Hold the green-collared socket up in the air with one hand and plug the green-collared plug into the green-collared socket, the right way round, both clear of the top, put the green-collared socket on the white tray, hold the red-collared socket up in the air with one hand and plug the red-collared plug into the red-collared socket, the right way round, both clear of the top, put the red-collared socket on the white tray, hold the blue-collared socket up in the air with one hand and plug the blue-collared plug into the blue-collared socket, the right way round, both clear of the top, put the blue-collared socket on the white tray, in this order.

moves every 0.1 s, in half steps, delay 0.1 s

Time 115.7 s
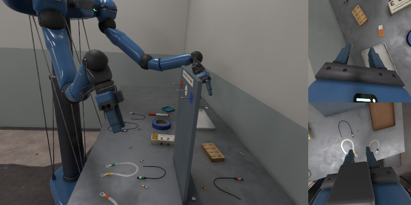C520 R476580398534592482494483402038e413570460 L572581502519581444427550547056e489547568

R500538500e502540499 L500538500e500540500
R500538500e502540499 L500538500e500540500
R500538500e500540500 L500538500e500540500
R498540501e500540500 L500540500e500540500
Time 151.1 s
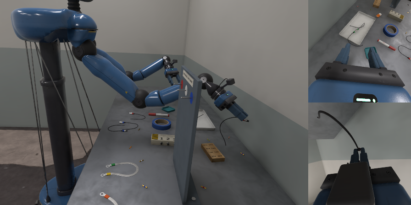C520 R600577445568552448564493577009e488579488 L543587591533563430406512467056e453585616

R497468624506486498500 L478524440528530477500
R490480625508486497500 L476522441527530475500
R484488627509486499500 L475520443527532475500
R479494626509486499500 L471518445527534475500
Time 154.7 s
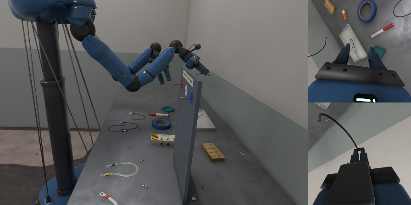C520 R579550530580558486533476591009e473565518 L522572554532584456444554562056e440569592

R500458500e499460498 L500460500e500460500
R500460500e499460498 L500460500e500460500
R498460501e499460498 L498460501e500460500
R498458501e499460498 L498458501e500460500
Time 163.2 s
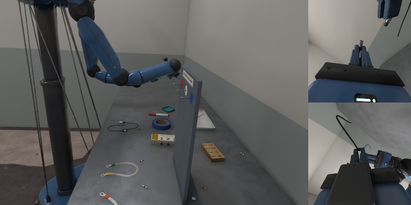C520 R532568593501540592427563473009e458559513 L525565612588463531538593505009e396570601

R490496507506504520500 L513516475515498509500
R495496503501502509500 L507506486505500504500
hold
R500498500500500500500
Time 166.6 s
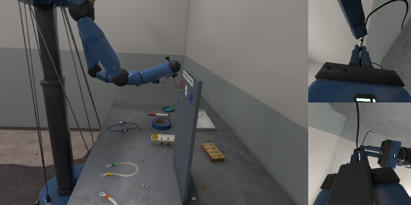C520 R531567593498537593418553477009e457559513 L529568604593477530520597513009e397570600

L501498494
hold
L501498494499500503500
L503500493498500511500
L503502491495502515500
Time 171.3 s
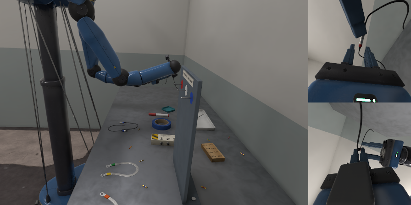C520 R531567594498537593418553477009e457559513 L525569606592475531523597509032e394570601

R501502497498504501500 L448508538450488482500
R510512489495512508500 L452512543444484479500
R521524477492526517500 L459516543443480478524
R538538456487546528500 L463524543443480478500
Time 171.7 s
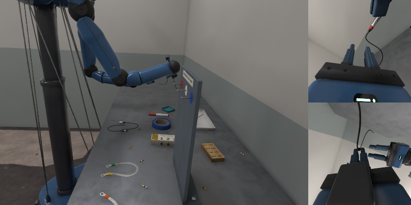C520 R533570591505540592413547484009e456560512 L515572615583479551538589474032e389570601

R551548436487560535500 L464530540443478478500
R555546424493568533500 L463534538443476478500
R556544416497568528500 L462540534444474479500
R556542406502568525500 L462546529445472481500
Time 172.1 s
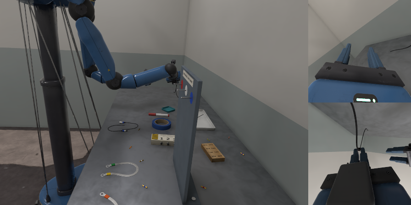C520 R543580578531550581406526521009e450563509 L508578623572491569556566451056e389570601

R556542402507564522500 L460552523446470480500
R554544399510560515500 L457556518448468482500
R551546395510554512500 L457556511451468484500
R547552396511546510500 L462548503458470487500
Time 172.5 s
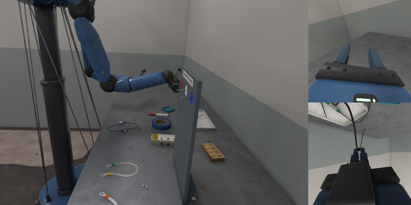C520 R556590553560552561426508567009e443566503 L497592628552516584578531446056e391570600

R545558397510538505500 L468540499467476490500
R539566398508532502500 L479526497480484494500
R532566406506524501500 L486516497489490498500
R526562419503518501500
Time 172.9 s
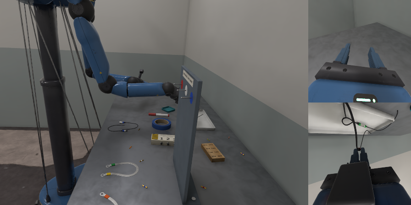C520 R565604531572550548444501583009e443566499 L492598627541529586586517453056e392570600

R520550435500512500500 L498500501498498501500
R511534457500508500500
R504520476 L500500500
R501508490
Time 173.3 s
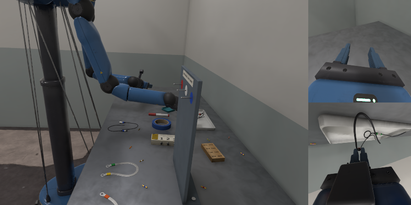C520 R568613520575550544449500586009e446565497 L492599627540530587587517453056e393570600

R501500497
hold
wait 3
R503516493
R507534486
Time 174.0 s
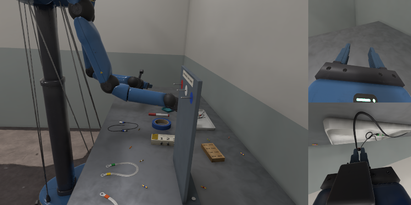C520 R568613520575550544449500586009e447565497 L492599627541529587587518453056e393570600

R512538482
R511534484
R507528486
R505522490
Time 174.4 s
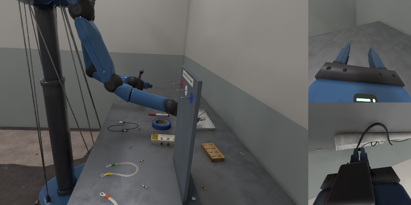C520 R570621516575550544449500586009e452563496 L492599627541529587587518453056e393570600

R501512494
R499508498498500501517
hold
hold
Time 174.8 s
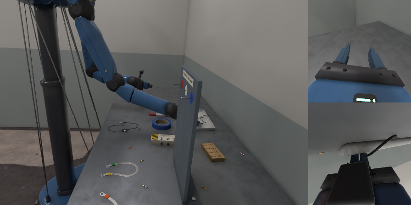C520 R571624515575550544449501586009e454562495 L492599627541529587587518453056e393570600

hold
hold
hold
hold
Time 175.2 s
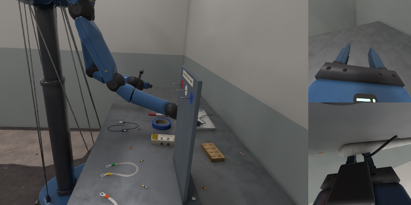C520 R571624515575551544449501586026e454562495 L492599627541529587587518453056e393570600

hold
hold
hold
hold
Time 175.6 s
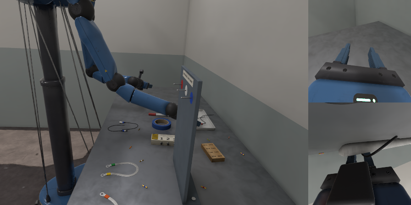C520 R571624515575551544449501586026e454562495 L492599627541529587587518453056e393570600

hold
hold
hold
hold
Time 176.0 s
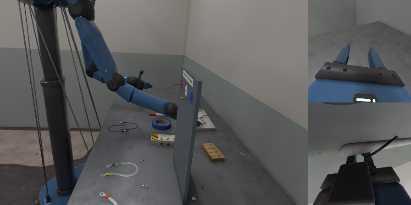C520 R571624515575551544449501586026e454562495 L492599627541529587587518453056e393570600

hold
hold
hold
hold
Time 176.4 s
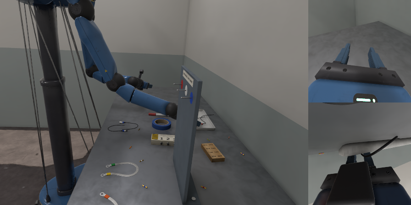C520 R571624515575551544449501586026e454562495 L492599627541529587587518453056e393570600

hold
hold
hold
hold
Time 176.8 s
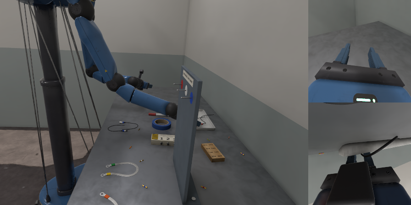C520 R571624515575551544449501586026e454562495 L492599627541529587587518453056e393570600

hold
R501482502500498500500
R498462504499494498500
R483444506488484496500
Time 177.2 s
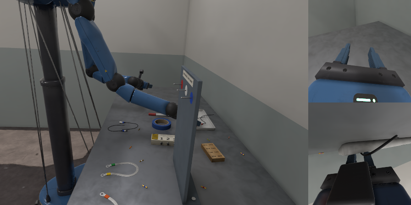C520 R571621515574550544448501586026e453563495 L492599627541529587587518453056e393570600

R464436507474472493500
R441448500457458489500
R419468496445446488530
R409488492443440489500
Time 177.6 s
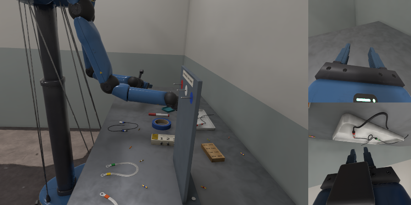C520 R561610516565558548429524567026e442567496 L492599627541529587587518453056e393570600

R406500491445436488500
R402508492446434490500
R397512495450434492500
R392514503453432494500
